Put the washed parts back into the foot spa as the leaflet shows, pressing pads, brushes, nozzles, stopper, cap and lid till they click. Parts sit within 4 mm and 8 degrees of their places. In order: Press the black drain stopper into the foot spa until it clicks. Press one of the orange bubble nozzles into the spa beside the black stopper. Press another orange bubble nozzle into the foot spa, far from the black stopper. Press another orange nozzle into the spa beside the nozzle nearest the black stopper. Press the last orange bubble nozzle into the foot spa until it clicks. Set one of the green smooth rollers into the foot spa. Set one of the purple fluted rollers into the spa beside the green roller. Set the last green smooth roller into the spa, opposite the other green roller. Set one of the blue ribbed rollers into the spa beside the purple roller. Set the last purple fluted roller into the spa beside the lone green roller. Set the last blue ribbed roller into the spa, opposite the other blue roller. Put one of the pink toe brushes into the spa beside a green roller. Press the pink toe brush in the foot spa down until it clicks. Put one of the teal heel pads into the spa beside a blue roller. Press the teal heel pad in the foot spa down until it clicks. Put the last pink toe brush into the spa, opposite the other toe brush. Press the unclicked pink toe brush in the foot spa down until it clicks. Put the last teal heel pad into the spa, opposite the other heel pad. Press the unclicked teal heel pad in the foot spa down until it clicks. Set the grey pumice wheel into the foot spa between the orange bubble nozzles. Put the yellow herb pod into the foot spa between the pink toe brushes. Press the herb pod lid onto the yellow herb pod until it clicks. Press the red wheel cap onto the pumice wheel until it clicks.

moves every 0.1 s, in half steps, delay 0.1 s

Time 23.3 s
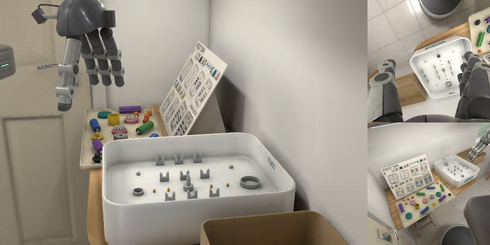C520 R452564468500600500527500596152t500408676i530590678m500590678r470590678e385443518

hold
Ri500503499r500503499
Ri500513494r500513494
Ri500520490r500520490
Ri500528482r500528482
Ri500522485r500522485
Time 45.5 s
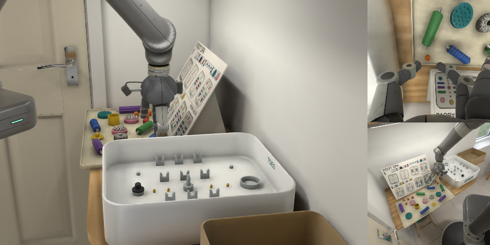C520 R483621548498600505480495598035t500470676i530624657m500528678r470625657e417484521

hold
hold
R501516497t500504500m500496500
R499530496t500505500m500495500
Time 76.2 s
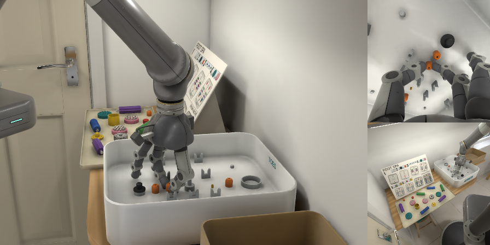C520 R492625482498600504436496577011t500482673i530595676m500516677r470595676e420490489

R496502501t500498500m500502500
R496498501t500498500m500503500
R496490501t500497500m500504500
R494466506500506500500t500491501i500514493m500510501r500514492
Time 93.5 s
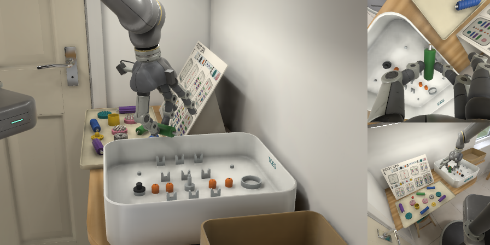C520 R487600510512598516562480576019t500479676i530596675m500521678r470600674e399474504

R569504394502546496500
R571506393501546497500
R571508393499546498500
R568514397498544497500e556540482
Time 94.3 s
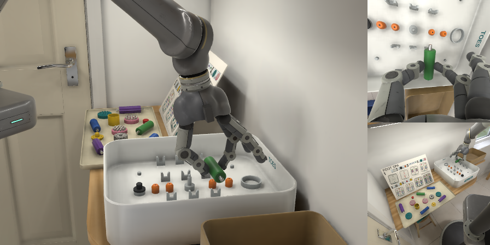C520 R517607465521598505595478521019t500479676i530594676m500521678r470598675e422491493

R507528496
R501508502499500498500
hold
hold
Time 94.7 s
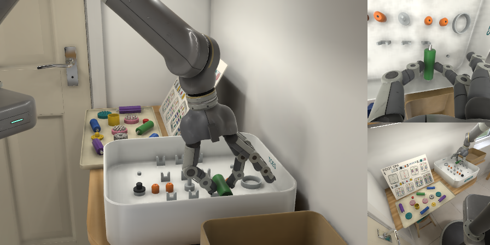C520 R519614462522597504596478516019t500479676i530594676m500521678r470598675e426495491

hold
R500500500
R500508500
R499524498500498500500
R497532499
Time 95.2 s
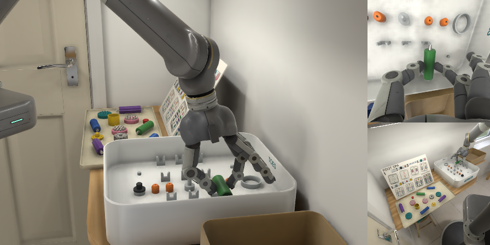C520 R519616462522597504596478516019t500479676i530594676m500521678r470598675e427496491

R498530501
R500522500
R499516498
R499510498
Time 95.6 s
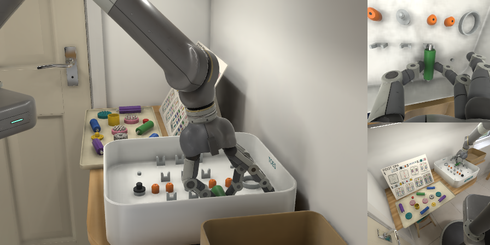C520 R519621462522597504596478517019t500479676i530594676m500521678r470598675e428498490

hold
hold
hold
Rt500505499m500493498r500499500
R500498500t500499500m500499500r500501500
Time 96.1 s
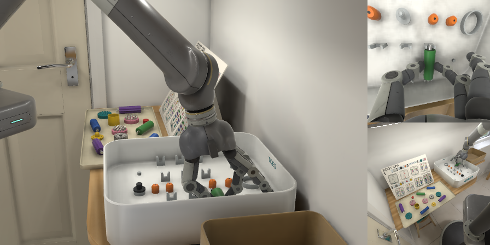C520 R519622462522597504596478517019t500479676i530594676m500521678r470598675e428498490

R500496500t500499500m500502500r500501500
R499490503t500497500m500503500
R489470512t500497500m500504500r500499500
R474452529500498500500t500491500i500509496m500508500r500507496
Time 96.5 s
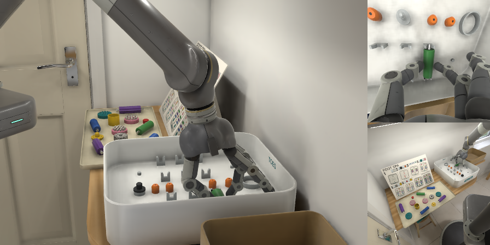C520 R519620462522597504596478517024t500476676i530594676m500524678r470599675e428497490

R451448556500496500500t500490500i500519490m500507500r500516490
R432456581500496500500i500520489r500519487
R422464592501496502500i500516489m500503500r500517488
R420470596499494503500i500512491r500512491
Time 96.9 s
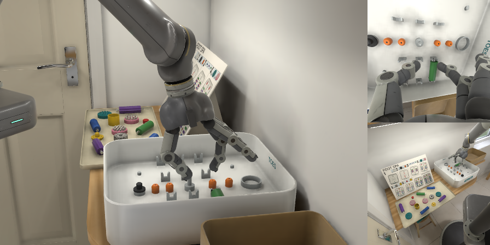C520 R507610476523597504595477519040t500467676i530613667m500531678r470614666e417486497

R420474596499494503500i500509492r500507494
R421474598501496504500i500507494r500503497
R421476598501496504500r500503497
R422480600501496504500
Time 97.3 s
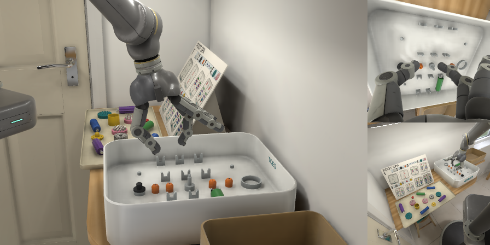C520 R489603498522597505595478523042t500466676i530621660m500532678r470620661e400475507

R420486601499494506500i500505496
R419492599499494506500
R419502599501496504500i500503497r500504496
R418514597501496504500r500504496
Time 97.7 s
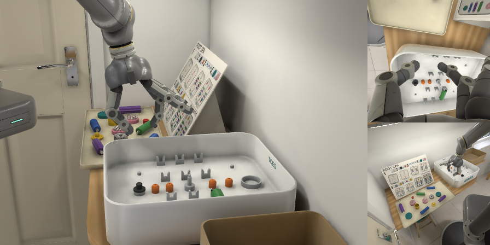C520 R471601520520598504594480526042t500466676i530624657m500532678r470622659e385469514

R421528594501494504500
R422538592501494504500
R426546590501494502500
R426550588501494502500
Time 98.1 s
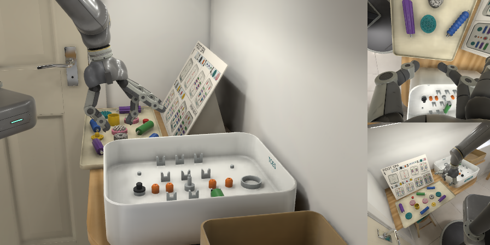C520 R451609543517598505593482531042t500466676i530625657m500532678r470622659e377467518

R428550584501494502500
R437546575503494501500
R454542554
R472536530
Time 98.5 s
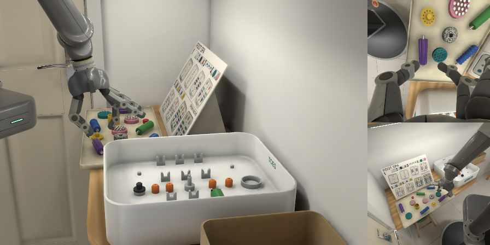C520 R438618558517598506592482534042t500466676i530625657m500532678r470622659e380468523

R486522514501500502500
R496508505
hold
hold
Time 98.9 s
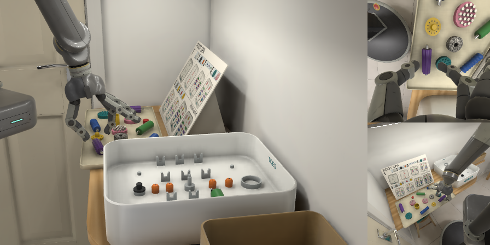C520 R436623561516598506592483534042t500466676i530625657m500532678r470622659e384470527

R500514500t500505500m500496500r500503497
R501528502m500495500
R501532502t500506500
R500526500t500506500m500495500
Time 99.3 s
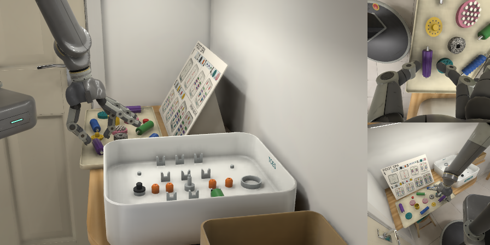C520 R436628562516599506592483534034t500470676i530625657m500528678r470621660e389471530

R497520499t500505500m500495500
R500514500t500505500m500495500
Rt500505500m500495500
Rt500505500m500495500
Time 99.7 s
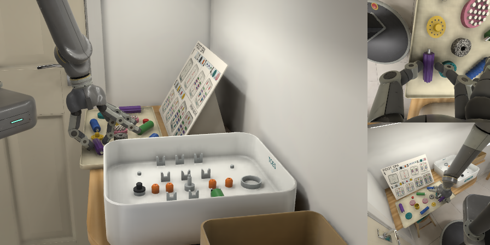C520 R436631562516599506592483534024t500475676i530625657m500523678r470621660e391473532

Rt500502500m500495500
Rt500503499i500499501m500495498r500503497
Rt500506497i500493506m500490496r500499500
Rt500510496m500485494r500495504
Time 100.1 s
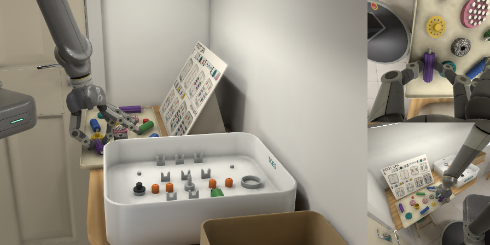C520 R436631562516598506592483534020t500477676i530623658m500521678r470620661e391473532

R499496498i500492506m500486495r500493505
R502478496t500510497i500492506m500486495r500494504
R508456487i500492506r500496503
R524438465500502500500i500492505e448480455
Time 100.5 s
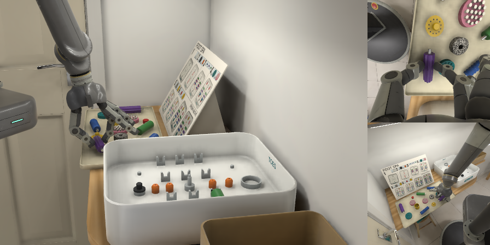C520 R437626560516598506592482534019t500478676i530613666m500521678r470607671e387471528

R543430442500504500500i500492505m500485495r500502499
R555430427500504500500i500492505
R563432417501504497500i500492505
R567436412501506497500i500492505
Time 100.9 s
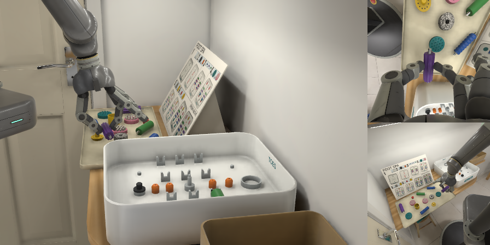C520 R447612547517598506593482532019t500478676i530605671m500521678r470608670e378468520

R566444408499506496500i500493504r500499500
R568460404501504494500
R570478399500506493500
R570494396500506493500r500495503
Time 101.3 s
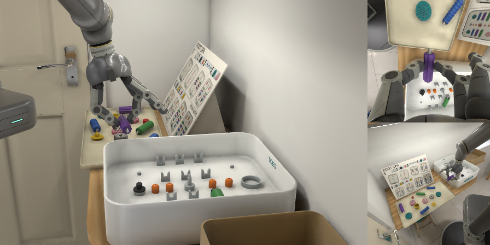C520 R462601527521597507594478528019t500478676i530598675m500521678r470607671e374467515

R572504395502506492500r500493504
R572512395502506492500
R570516396500506493500
R570518396500506493500r500497501
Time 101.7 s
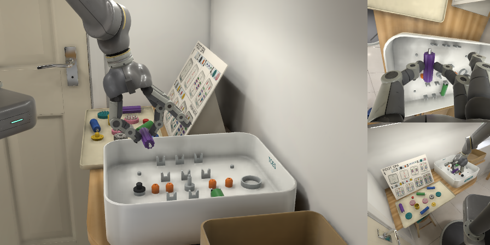C520 R478602503526596508593473523019t500478676i530597676m500521678r470601674e385469511

R571518398500506493500
R571518398r500497501
R570518399498504497500r500497501
R567520405498506497500
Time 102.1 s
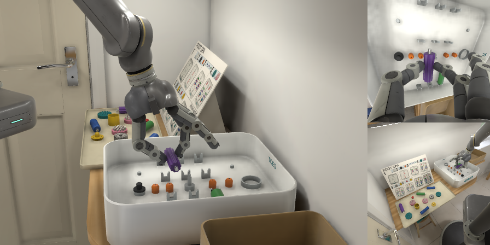C520 R494606480529595507593470519019t500478676i530597676m500521678r470598675e401475501

R561522414499506498500e559542466
R544526437499504498500
R529528464
R513518484499502498500
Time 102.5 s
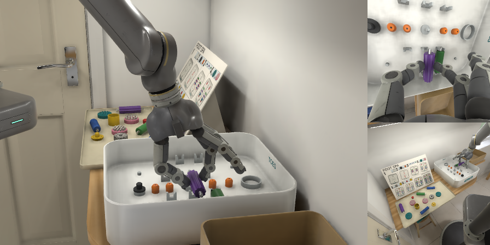C520 R506612463530595506594470516019t500478676i530597676m500521678r470596676e413484493

hold
hold
hold
R500500500
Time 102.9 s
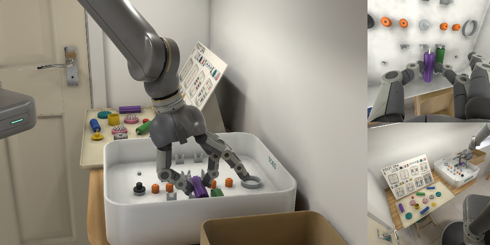C520 R507614462530595505594469516019t500478676i530597676m500521678r470596676e416486491

R500500500
R498506501
R497520499500498500500
R497530499500496500500
R499530498
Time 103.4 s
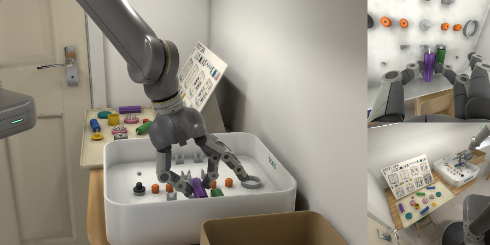C520 R506617462530595506594469517019t500478676i530597676m500521678r470596676e417488490

R499524498
R500516500
R498510501
R498506501
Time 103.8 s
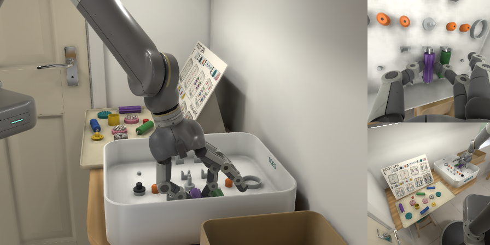C520 R506621462530595506594469517019t500478676i530597676m500520678r470596676e419489489

hold
hold
hold
R500498500t500505498m500492497r500499500
R500496500t500501500m500499500r500499500
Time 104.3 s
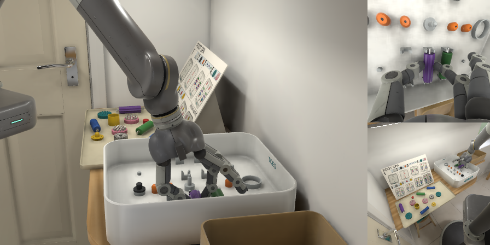C520 R506622462530595506594469517019t500478676i530597676m500520678r470596676e419490488

R500496500t500499500m500501500r500501500
R499490503500498500500t500497500m500503500r500501500
R497472514500492500500t500496500m500503500
R494454530500482500500t500492500i500506497m500507500r500506497
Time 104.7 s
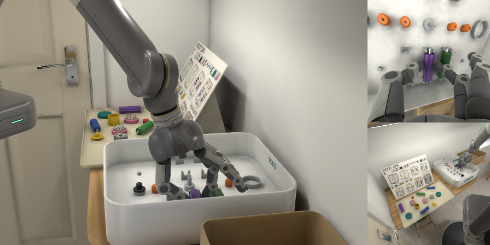C520 R506621462530595506593469518023t500476676i530597676m500522678r470596676e418489489

R487450559500466500500t500491500i500516491m500509500r500517491
R481456587500450500500i500516490m500507500r500519489
R477466602498444501500i500513491r500516489
R472472605499444503500i500506495r500512491
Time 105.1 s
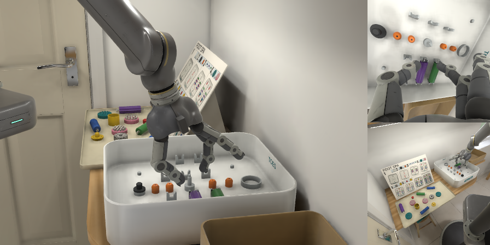C520 R503610478528595514583469546040t500467676i530612668m500531678r470612667e409482493

R471476608501444504500i500507494r500510492
R471478608498444504500i500508493r500507494
R469480609496444505500i500507495r500503497
R470480611496444505500i500507494r500503497
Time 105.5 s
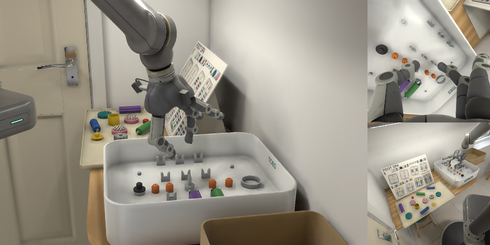C520 R497605499519596521561471574042t500466676i530612667m500532678r470622659e406479496

R469482609496444505500i500513489r500505496e496492534
R470486611495444503500i500511491
R471494613497444502500i500510491r500503497
R472502610497444502500i500504496
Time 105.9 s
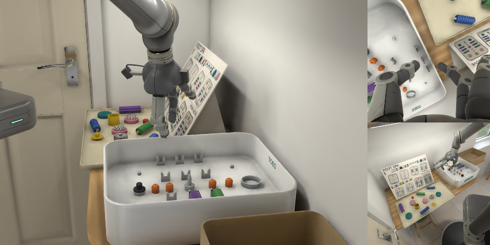C520 R489601527505597523519477595042t500466676i530623659m500532678r470625657e405477505

R473512607496444501500i500501499
R472522610494442499500
R472528610494444499500
R473532607497444499500
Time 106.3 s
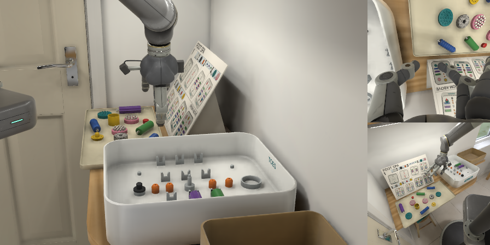C520 R483604548497598519481480596042t500466676i530625657m500532678r470625657e408479509

R473532607497444499500
R473532607499444498500
R470534606500444500500
R470534604500446500500
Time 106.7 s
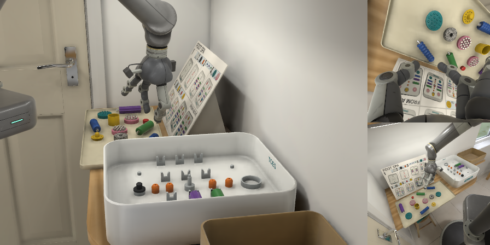C520 R476611572490599514441483579042t500466676i530625657m500532678r470625657e418485518

R476534598502450499500
R477532588502456499500e532536551
R483530564502466499500e523530542
R489528541502478499500
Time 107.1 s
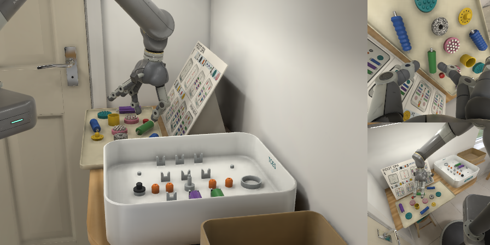C520 R471619594485599508415483550042t500466676i530625657m500532678r470625657e426493529

R495516518
R498504504500498500500
hold
hold
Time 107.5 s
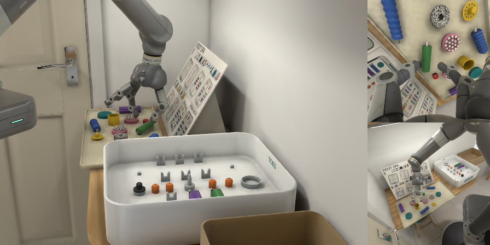C520 R469622600485599507411483541042t500466676i530625657m500532678r470625657e429497533

R501514497501502502500t500505500m500495500
R499528498m500494500
R500532500502502499500t500506500
R500526500t500506500m500494500
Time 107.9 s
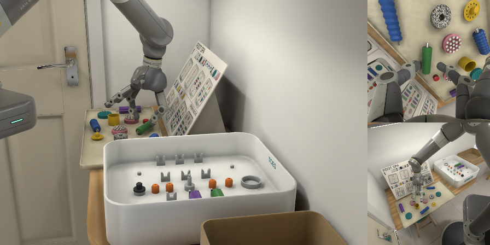C520 R469626599484598507411482542036t500469676i530625657m500528678r470625657e430498533

R499520498500502500500t500505500m500494500
R499514498t500505500m500494500
R500508500t500505500m500494500
Rt500505500m500494500
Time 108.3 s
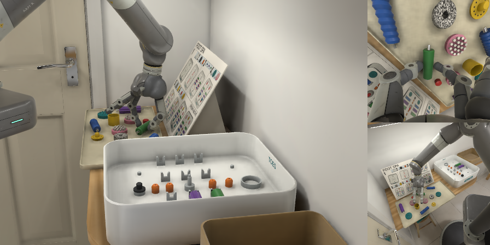C520 R469631599484598508411482543022t500475676i530625657m500521678r470625657e432501534

Rt500502499i500499501m500496498r500499501
Rt500505498i500495504m500490496r500495505
Rt500509496i500493506m500485493r500493506
Ri500493506r500493506
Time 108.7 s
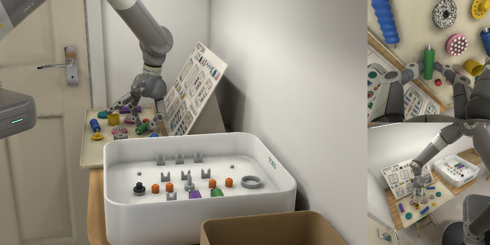C520 R469631599484598508411482543021t500476676i530624658m500520678r470624658e432501534

R502496499t500510497i500492506m500485495r500492506
R501478494500502500500i500492506r500492506
R503458483500510500500i500492506r500492506
R511452452500530500500i500492505r500492505
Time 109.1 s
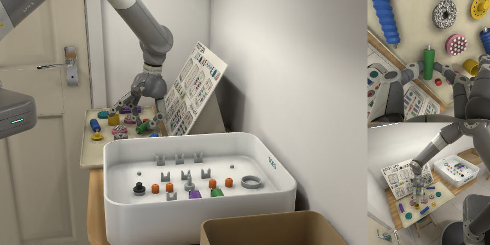C520 R469629599484598508412482544019t500477676i530614666m500520678r470615665e431499533

R520454422500550500500i500492505r500492505
R525458404501564502500i500493504r500493505
R526460399501568502500i500493504r500492504
R528462397501568502500i500494503r500495502
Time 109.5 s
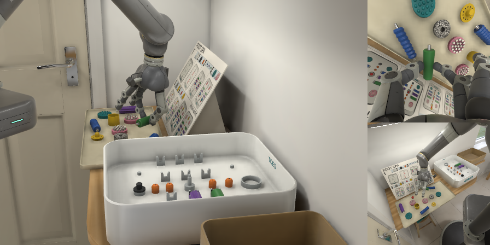C520 R474618581489598514437482576019t500477676i530604672m500520678r470605672e421487520

R530462396501568502500i500495503r500500499
R528462397501566502500i500496502r500497501e452468472
R528464397501568502500i500496501r500494503e456472477
R531466398503568501500i500498500e461476478
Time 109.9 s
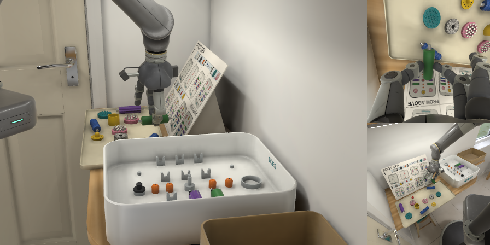C520 R480610561496598519478481596019t500477676i530599675m500520678r470601673e413481514

R535468397503568501500i500498501
R539472400503570501500
R541476403502570499500
R546486402500568500500
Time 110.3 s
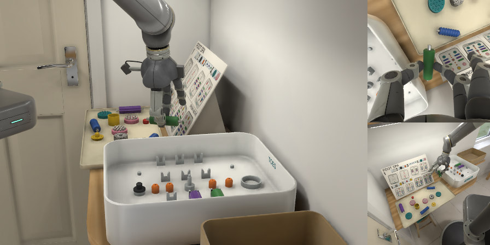C520 R488603538507598521531478593019t500477676i530596676m500520678r470595676e405477509

R551494404500566500500
R557510409499568498500
R558522421499572498500
R555532449499572498500
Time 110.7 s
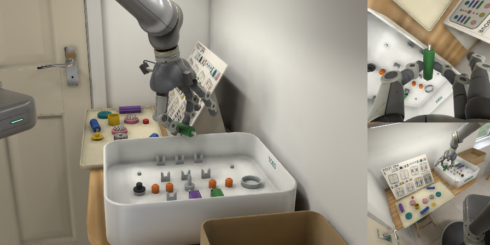C520 R500602517516597515574478564019t500477676i530595676m500520678r470595676e407478507

R549542477499566498500
R535546498497548499500
R519542507497530499500
R509524506499514498500
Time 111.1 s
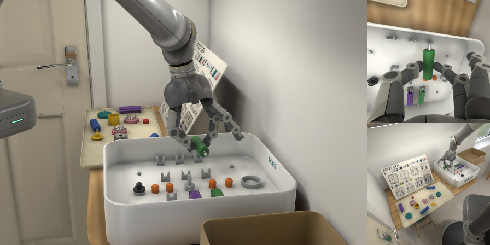C520 R510611509521598506595478522019t500477676i530595676m500520678r470595676e417484511

hold
R498500501
hold
hold
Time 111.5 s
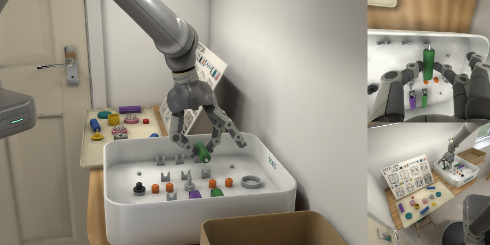C520 R511614510522597504596477516019t500477676i530595676m500520678r470595676e419485513

hold
R498514501
R498528501
R500530500
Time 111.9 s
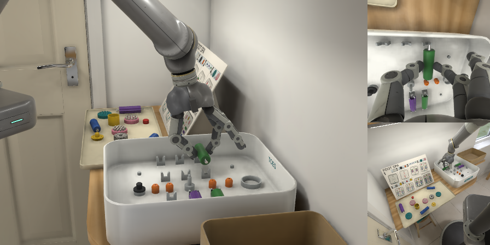C520 R511617510522597504596477516019t500477676i530595676m500520678r470595676e420486513

R500524500
R498518501
R498516501
hold
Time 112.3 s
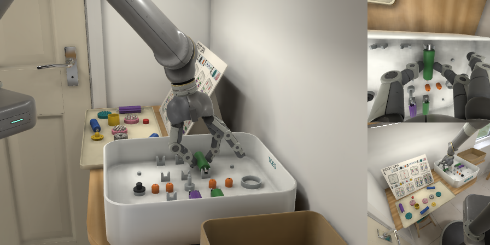C520 R511622510522597504596478516019t500477676i530595676m500520678r470595676e422488513

hold
hold
hold
Rt500507498m500489496
R500496500t500502499m500496499
